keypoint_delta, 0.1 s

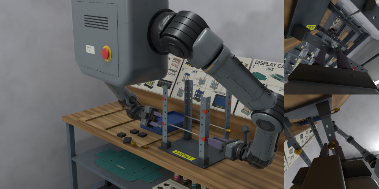R 287 627 1433, -65 0 76, -76 -8 -65, 24. L 92 627 1657, 65 0 -76, 31 -91 28, 37. Base. Camera 754, 0 28 96, 100 1 0

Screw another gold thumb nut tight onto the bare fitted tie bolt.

R500500500483498485517501515 L499500501490533490513467510
